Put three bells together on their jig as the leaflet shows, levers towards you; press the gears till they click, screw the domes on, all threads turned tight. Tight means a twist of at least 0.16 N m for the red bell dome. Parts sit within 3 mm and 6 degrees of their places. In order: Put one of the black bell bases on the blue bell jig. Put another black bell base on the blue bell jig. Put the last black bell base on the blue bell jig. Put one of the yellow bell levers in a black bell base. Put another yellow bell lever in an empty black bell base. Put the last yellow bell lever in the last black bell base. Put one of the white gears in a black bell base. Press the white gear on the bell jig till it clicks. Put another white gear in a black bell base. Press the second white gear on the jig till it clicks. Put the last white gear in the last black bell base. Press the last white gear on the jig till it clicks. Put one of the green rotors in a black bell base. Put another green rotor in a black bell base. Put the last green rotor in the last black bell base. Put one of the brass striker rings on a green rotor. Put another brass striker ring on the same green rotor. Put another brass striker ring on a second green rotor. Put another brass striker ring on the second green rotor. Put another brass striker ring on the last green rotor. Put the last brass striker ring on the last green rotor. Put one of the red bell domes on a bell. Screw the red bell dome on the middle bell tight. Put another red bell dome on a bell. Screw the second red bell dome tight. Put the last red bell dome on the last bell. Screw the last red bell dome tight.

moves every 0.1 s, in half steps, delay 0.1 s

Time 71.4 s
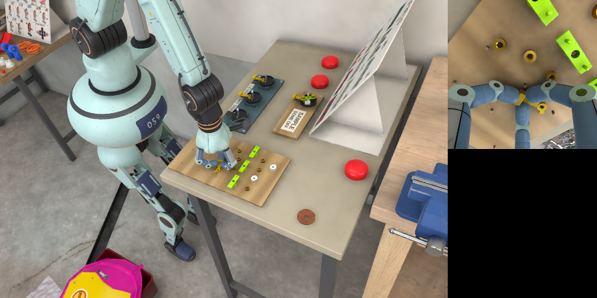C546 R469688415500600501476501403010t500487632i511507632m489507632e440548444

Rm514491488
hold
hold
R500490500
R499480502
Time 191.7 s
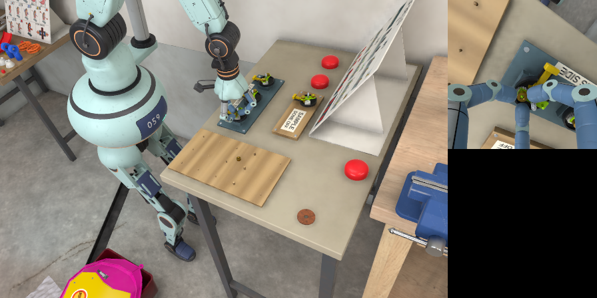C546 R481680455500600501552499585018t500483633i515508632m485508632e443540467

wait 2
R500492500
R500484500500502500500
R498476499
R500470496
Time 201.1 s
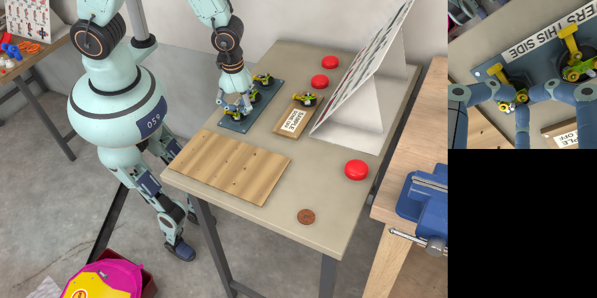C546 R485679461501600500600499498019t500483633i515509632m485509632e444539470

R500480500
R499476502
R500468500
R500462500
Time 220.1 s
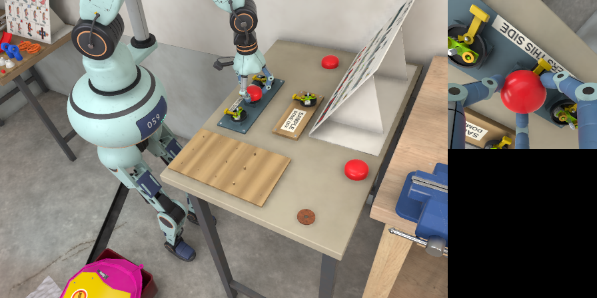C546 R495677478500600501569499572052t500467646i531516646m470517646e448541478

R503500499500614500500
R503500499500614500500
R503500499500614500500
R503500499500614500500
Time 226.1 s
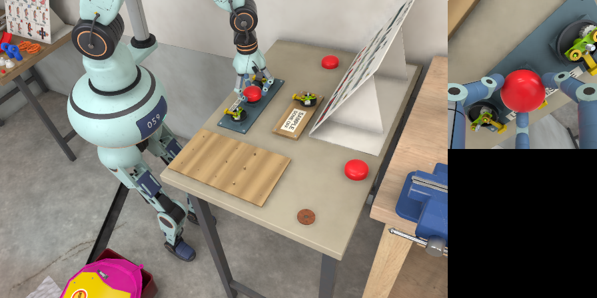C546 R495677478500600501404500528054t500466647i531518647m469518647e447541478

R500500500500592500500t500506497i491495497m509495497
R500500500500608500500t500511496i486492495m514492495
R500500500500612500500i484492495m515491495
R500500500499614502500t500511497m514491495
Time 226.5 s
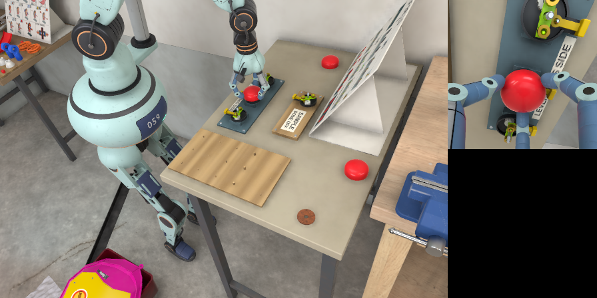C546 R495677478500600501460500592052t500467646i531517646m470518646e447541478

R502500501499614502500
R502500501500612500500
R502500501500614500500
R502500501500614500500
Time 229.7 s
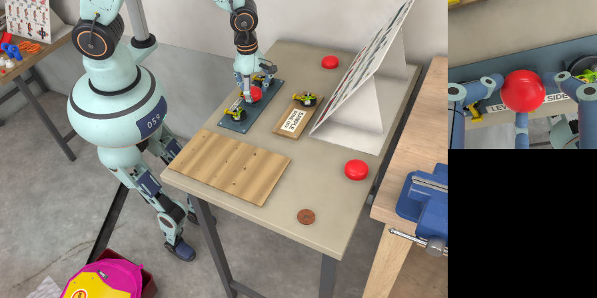C546 R495677478500600500412500453060t500463647i533518647m466519647e448541478

R500500500500390500500
R500500500500386500500t500498500i501501500m500501500
R500500500502386501500
R500498500502388501500
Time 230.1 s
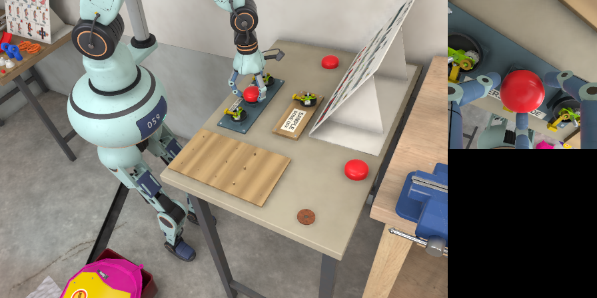C546 R495677478500600500469500405063t500460647i534519647m465520647e448541478

R501498498501388498500
R500500500501388498500
R500500500500386500500
R500500500500386500500
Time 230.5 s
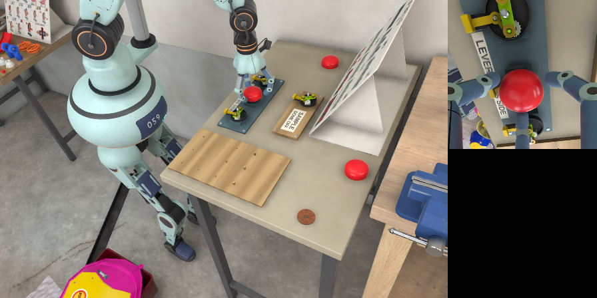C546 R495677478501600500551500414064t500460647i535520647m465520647e447541478

R500500500500384500500
R500500500500386500500
R500500500500388500500
R500500500500388500500
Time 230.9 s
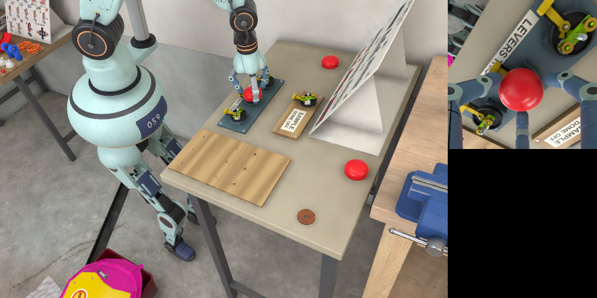C546 R495677478501600500600499495064t500460647i535520647m465520647e447541478

R500500500500386500500
R500500500500386500500
R500500500500388500500
R500500500500386500500
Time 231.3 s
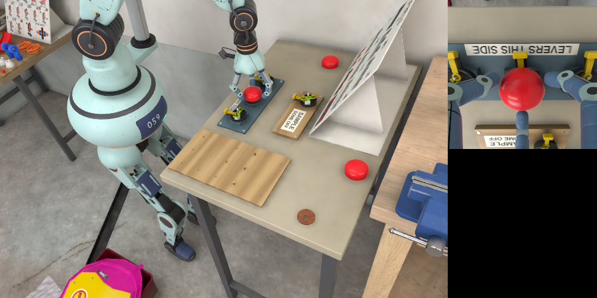C546 R495677478501600501569499573064t500460647i535520647m465520647e447541478

R500500500500388500500
R500500500500388500500
R500500500500386500500
R500500500500384500500
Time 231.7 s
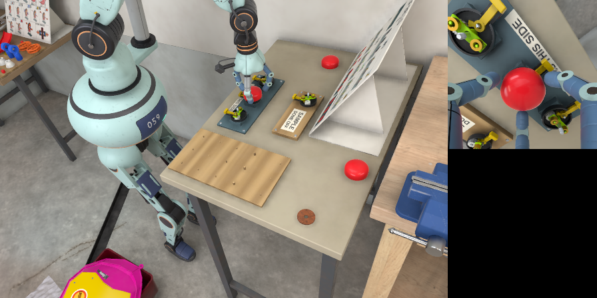C546 R495677478500600501500499600064t500460647i535520647m465520647e447541478

R500500500500386500500
R500500500500386500500
R500500500500386500500
R500500500500392500500
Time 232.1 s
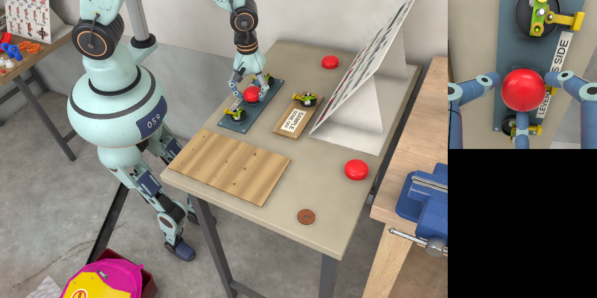C546 R495677478500600500425500566064t500460647i535520647m465520647e448541478

R500500500501410498500
R500500500501436498500
R498498499500466500500
hold
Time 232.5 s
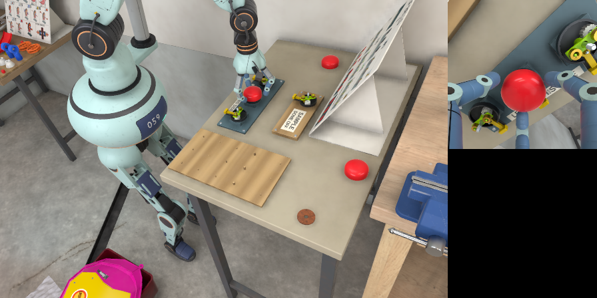C546 R495677478500600500402500520064t500460647i535520647m465520647e447541478

R500500500
hold
Rt500505500i495498500m504498500
hold
R500500500500502500500t500505500i495498500m504497500
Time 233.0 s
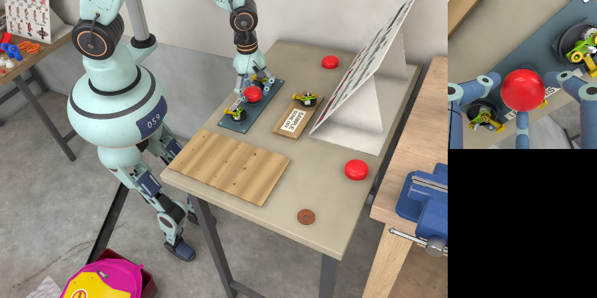C546 R495677478500600501402500520057t500464647i532518647m468519647e447541478

R500500500500506500500t500505500i496497500m504497500
R500500500500516500500t500502500i500500499m501500500
R500500500500554500500t500504499i494497498m506497498
R500500500500592500500t500508497i488493496m511494496
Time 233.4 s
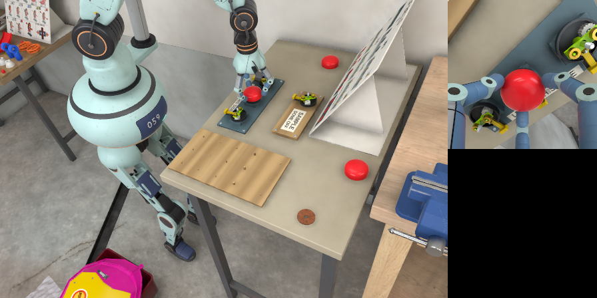C546 R495677478500600501412500548054t500466647i531518646m470518647e447541478

R500500500500610500500t500511496i484491495m514491495
R500500500499614502500
R502500501499616502500
R502500501500614500500i485492495
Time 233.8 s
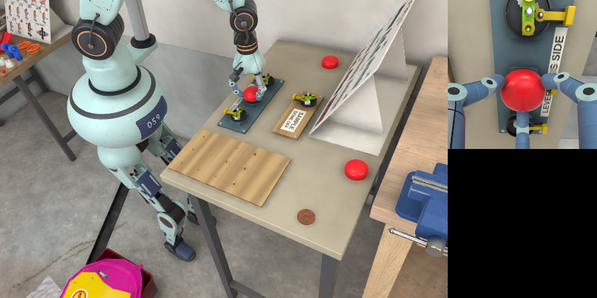C546 R495677478500600500468499595052t500467646i530517646m470518646e448541478

R500500500500616500500
R500500500500614500500
R502500501500614500500
R502500501500614500500
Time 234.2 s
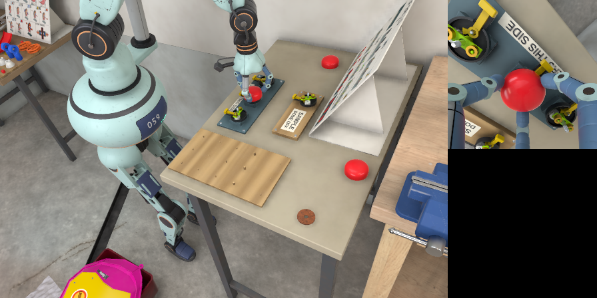C546 R495677478500600501561499579052t500466646i530517646m471517646e447541478

R502500501500614500500
R502500501499614502500
R503500499499614502500
R501500498500614500500
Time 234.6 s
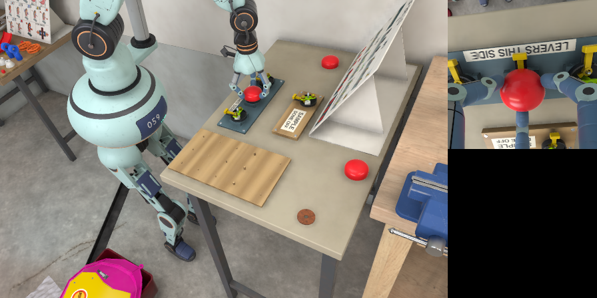C546 R495677478500600501600500505052t500466646i530516646m471517646e448541478

R501500498498614499500
R500500500498614499500
R502500501500614500500
R503500499500614500500
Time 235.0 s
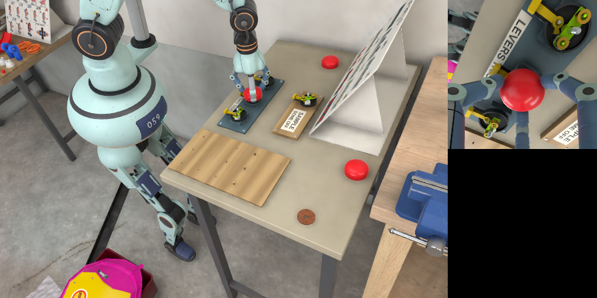C546 R495677478500600501569501427052t500466646i530517646m470517646e448541478

R501500498500614500500i485494495m512492496
R500500500498614499500
R500500500498614499500
R501500498500616500500
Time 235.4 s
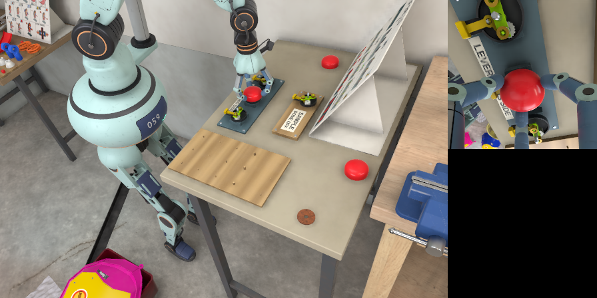C546 R495677478500600500489500401052t500466646i529517646m469516646e448541478

R501500498500614500500
R500500500500614500500i487493496m514494496
R500500500500612500500
R500500500499608502500
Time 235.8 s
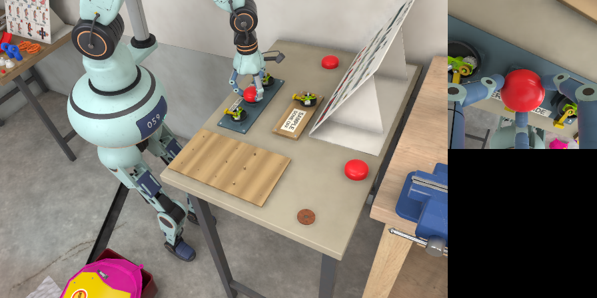C546 R495677478500600501417501444052t500466646i529517646m470517646e447541478

R500500500497590501500
R500500500498564499500
R500500500500534500500
hold
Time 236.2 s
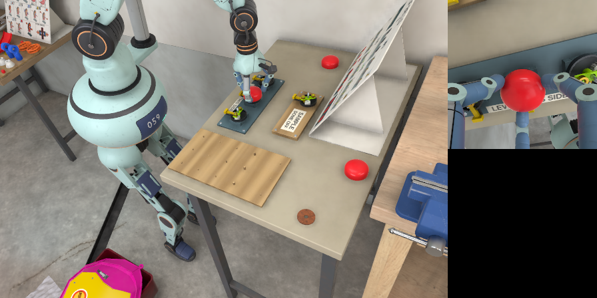C546 R495677478500600501402500480052t500467646i529517646m470517646e448541478

hold
Rt500508498i489494497m510494497
R500500500500496500500t500503499i496498499m504498499
R500500500500494500500t500499500i501500500m499501500
R500500500500486500500t500497500i503501500m497502500
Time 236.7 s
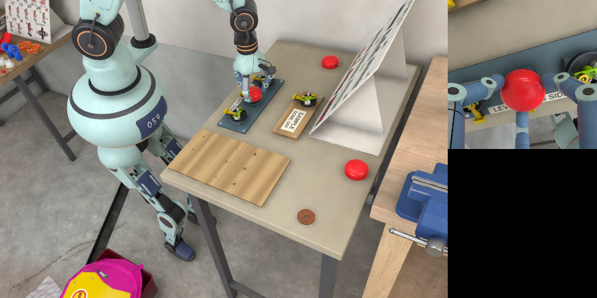C546 R495677478500600501402500478054t500466646i530518647m469518646e448541478

R500500500500448500500t500496500i503502500m497502500
R500500500501408498500
R500500500501390498500i502501500
R500500500500388500500t500499500
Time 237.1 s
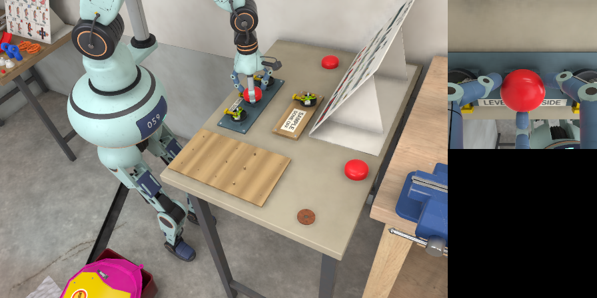C546 R495677478501600501431501428061t500462646i533520647m466519646e447541478

R500500500500386500500t500499500
R500500500500388500500
R501500498500388500500
R500500500502388501500
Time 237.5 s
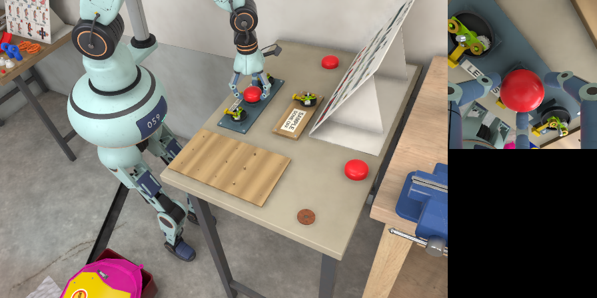C546 R495677478500600500499500400062t500461646i534520647m466519646e448541478

R500500500502388501500
R500500500500390500500
R500500500501388498500
R500500500501388498500
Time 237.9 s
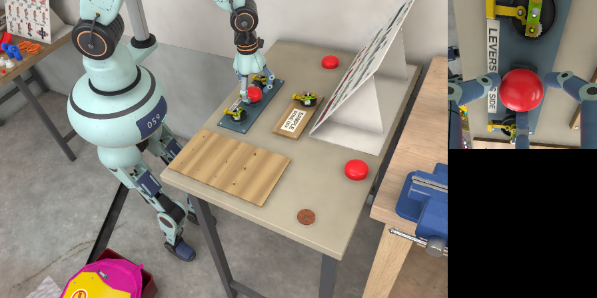C546 R495677478500600500574500433062t500461646i534520647m466519646e447541478

R500500500500386500500
R500500500500392500500
R500502500500412500500
R500502500500438500500
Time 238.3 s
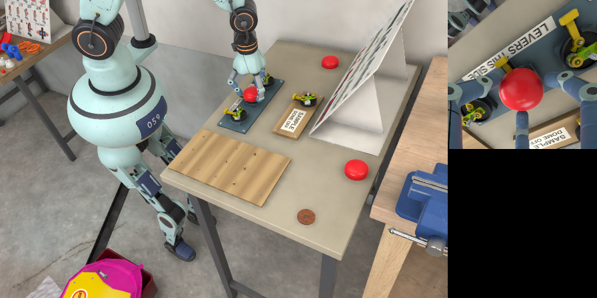C546 R495677478501600501599499515062t500461646i534520647m466519646e448541478

R500500500500466500500
hold
hold
hold
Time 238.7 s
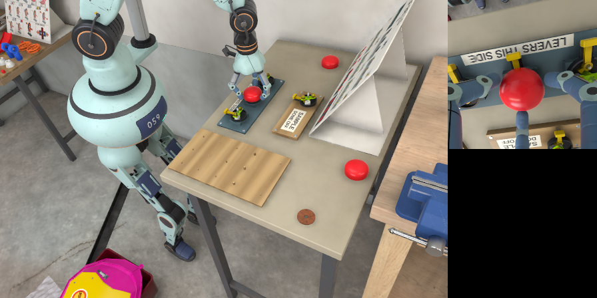C546 R495677478501600501596499530062t500461646i534520647m466519646e448541478

Rt500504500i496497500m504498500
R500500500500502500500
R500500500500506500500t500504500i496498500m504498500
R500500500500514500500t500499500i499500500m504498500
R500500500500550500500m504498500
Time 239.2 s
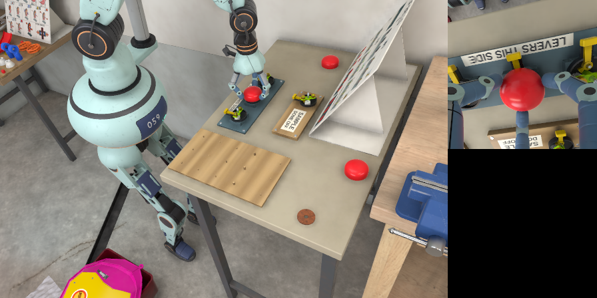C546 R495677478501600501597499524056t500464646i531518647m470518646e448541478

R500500500500586500500t500503500i495497499m503498499
R500500500499602502500t500510498i488493497m510494497
R500500500499604502500t500515496i482490493m516489493
R500500500500606500500t500515496i482490493m517489493
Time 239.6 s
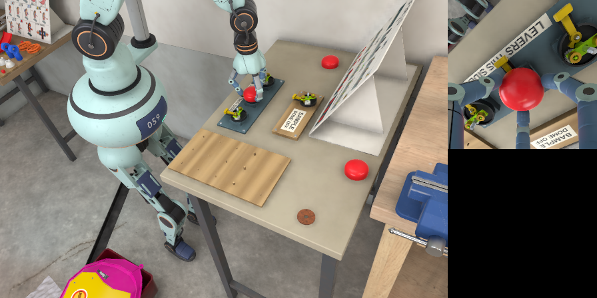C546 R495677478500600500589500455052t500464646i529517646m472518646e448541478

R500500500500608500500
R500500500500606500500
R500500500500602500500
R500500500500578500500
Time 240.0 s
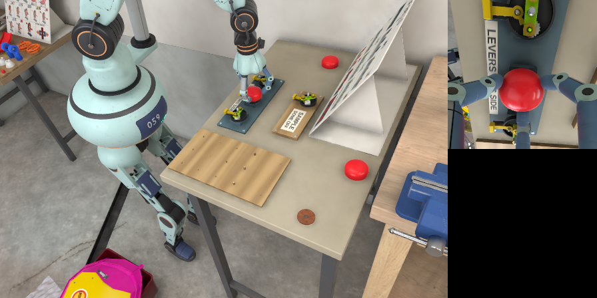C546 R495677478500600501538501408052t500465646i529517646m472517646e448541478

R500500500498556499500
R502500501498540499500
R502500501500528500500
R500500500500516500500
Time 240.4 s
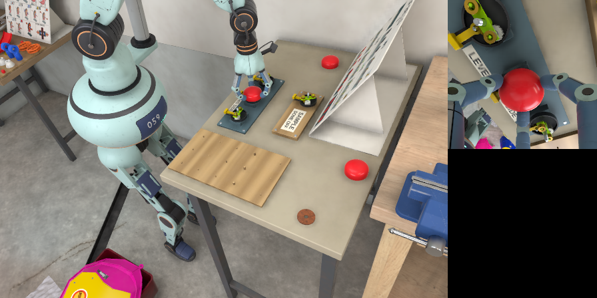C546 R495677478500600500499500400052t500465646i528517646m472518646e448541478

hold
hold
R502500501500510500500
R502500501500522500500
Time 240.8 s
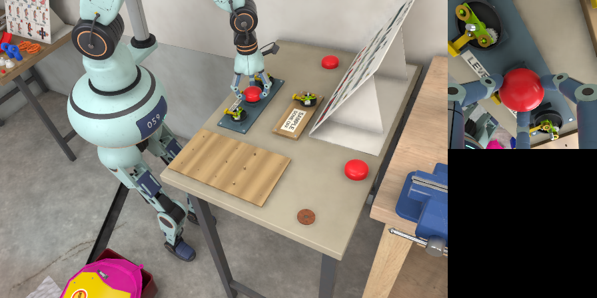C546 R495677478500600500493500400052t500465646i529517646m472518646e448541478

R502500501500524500500
R500500500500524500500
R500500500500524500500
R502500501500522500500
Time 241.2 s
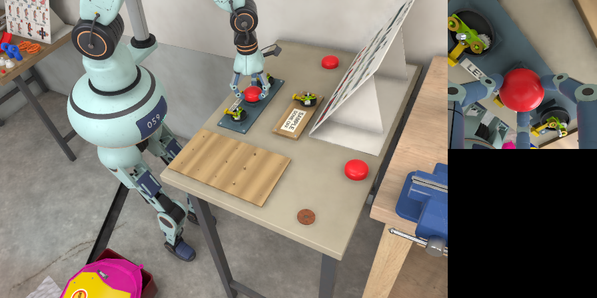C546 R495677478500600500475500403052t500465646i529517646m472518646e448541478

R502500501500514500500
hold
hold
R501500498500512500500
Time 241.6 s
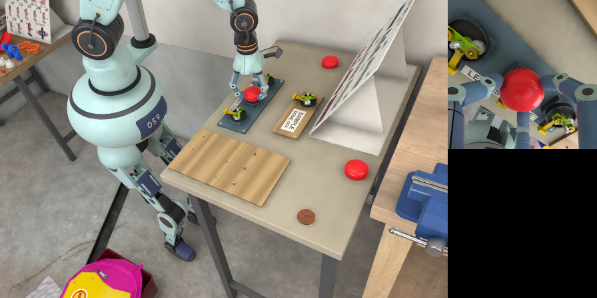C546 R495677478500600500467500406052t500465646i528517646m472518646e448541478

R501500498500524500500
R502500501501528498500
R502500501499528497500
R502500501498528499500
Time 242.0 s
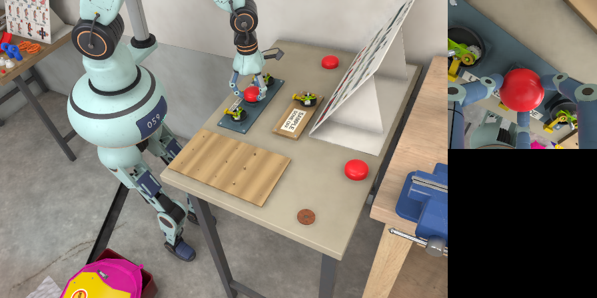C546 R495677478500600501449501414052t500465646i529517646m472518646e448541478

R502500501500526500500
R503500499500516500500
hold
Ri482492494m515487494
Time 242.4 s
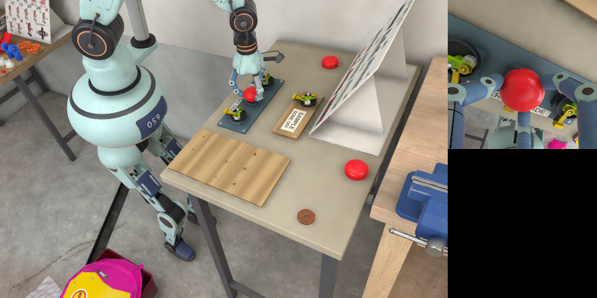C546 R495677478500600500440500420052t500465646i529516646m473519646e448541478

hold
R503500499500502500500
R503500499500510500500
R503500499500516500500
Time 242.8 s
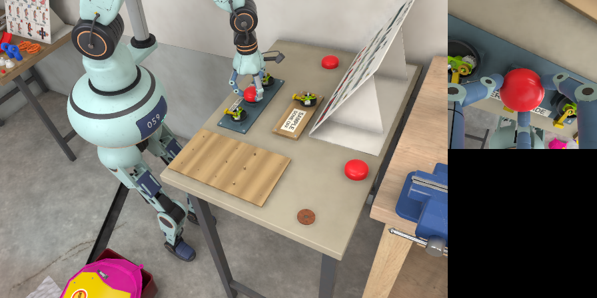C546 R495677478500600500439500421052t500465646i529517646m472518646e448541478

hold
hold
Rt500511497i486494496m512490496
Rt500504499i495498499m504496499
Rt500499500i501500500m499500500
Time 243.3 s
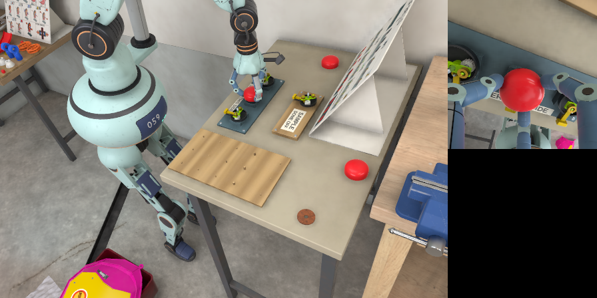C546 R495677478500600501434500425052t500465646i529517646m472519646e448541478

Rt500497500i503501500m497501500
Rt500495500i504502500m496502500
R500502500500502500500t500491500i508505500m492503500
Rt500494500i506504500m491502500
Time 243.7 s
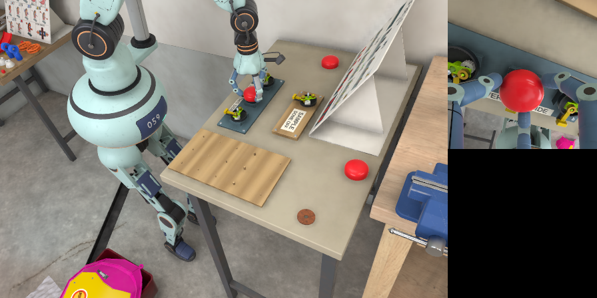C546 R495677478500600500434500425063t500459646i534519647m467522646e448541478

Rm494501500
R500498500m498500500
R500490500
R500482500
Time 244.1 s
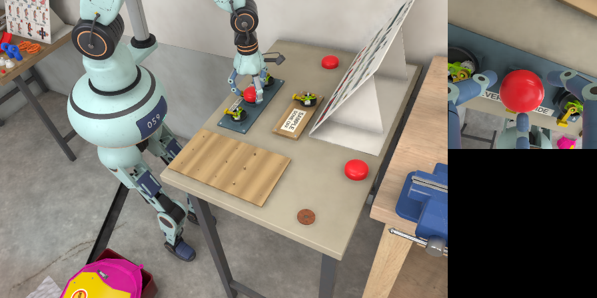C546 R495677478500600500433500425072t500456646i537521646m462523646e447541478

R500476500
R499474502500498500500
R506466505500490500500
R517462510500478500500
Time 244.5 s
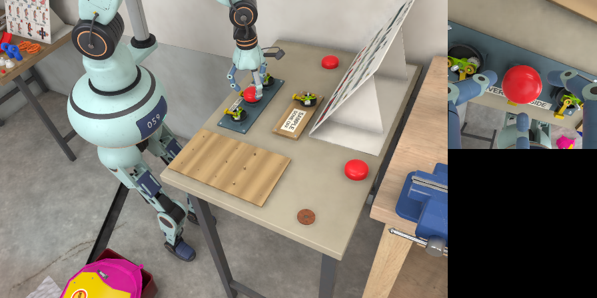C546 R496670478500600500436500423072t500456646i538522646m462523646e443538479

R539468521500450500500
R556480531500422500500
R566486538500402500500
R566490538500394500500
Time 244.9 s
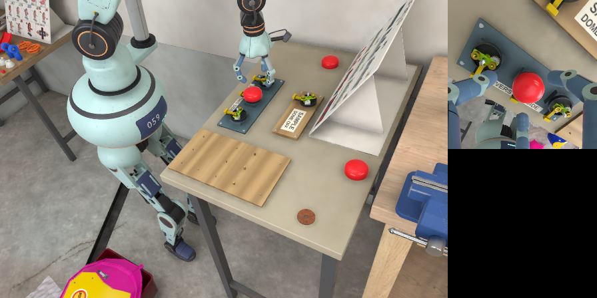C546 R507665485500600500485500401072t500456646i538522646m462523646e446539482

R566494538502390501500
R567496537503390499500
R568500539501388498500
R566504538501390498500
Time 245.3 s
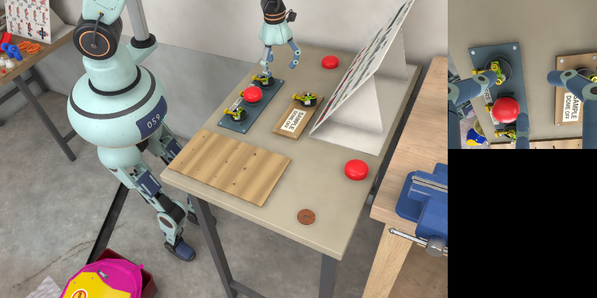C546 R521664493500600500564500423072t500456646i538522646m462523646e454545486

R566506538501390498500
R567508537501388498500
R566512538500390500500
R568514539500388500500
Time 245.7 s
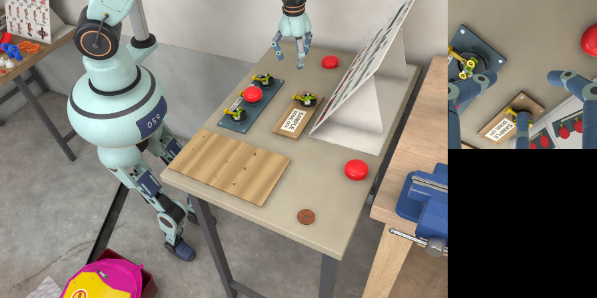C546 R536666502500600500600500497072t500456646i538522646m462523646e463555490

R566514538501390498500
R566514538501390498500
R569518537501390498500
R569520537501396498500
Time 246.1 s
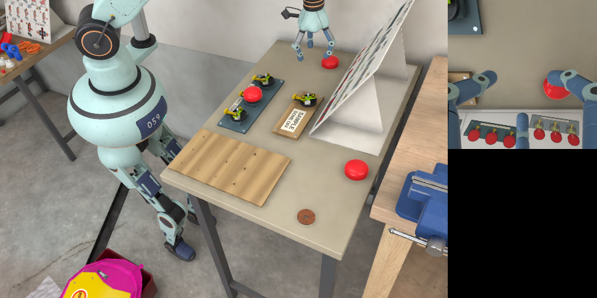C546 R550669510500600500570500572072t500456646i538522646m462523646e473569495

R568526539501422498500
R562530537501454498500
R543530525499478497500
R521526512
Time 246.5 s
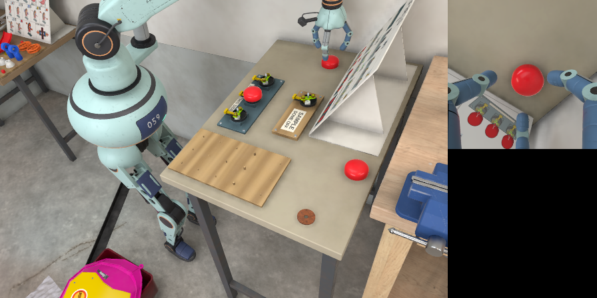C546 R563675518500600500535500594072t500456646i538522646m462523646e481588501

R507514503501500498500
hold
hold
hold
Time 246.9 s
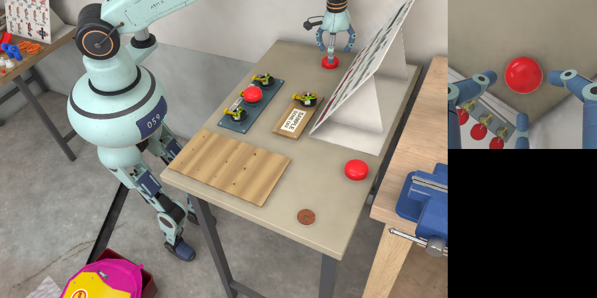C546 R564677518501600501535499594072t500456646i538522646m462523646e481590501

R492516498
R487532500500498500500
R491534500
R497526501
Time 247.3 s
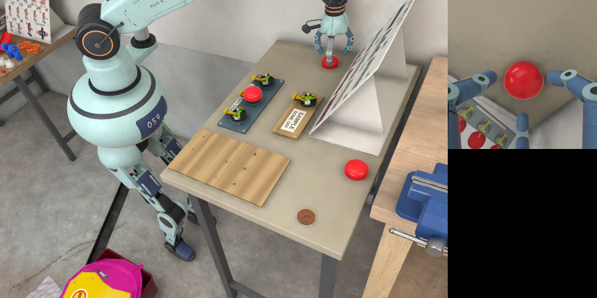C546 R562681518501600501534499594072t500456646i538522646m462523646e481590501

R498516499
hold
hold
hold
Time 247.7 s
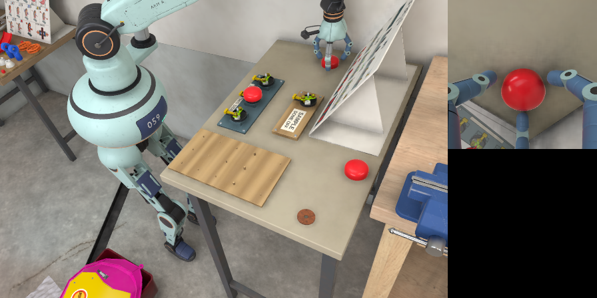C546 R562684518501600501534499594072t500456646i538522646m462523646e481591501

Rt500505500i496498500m504497500
hold
Rt500505500i496498500m504497500
Rt500505500i496498500m504498500
Rt500505500i496497500m504498500
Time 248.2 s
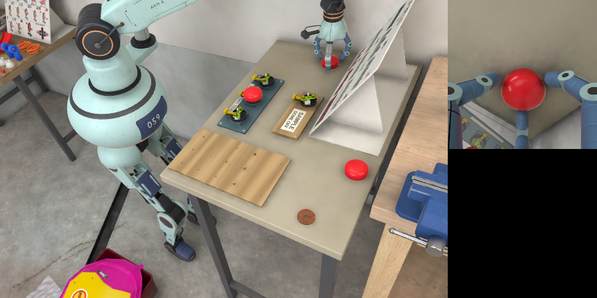C546 R562684518501600501534499594062t500461647i534520647m465520647e481591501

Rt500505500i496497500m504498500
Rt500505500i496497500m504498500
Rt500502500i499500500m501499500
Rt500504499i495497499m505497499
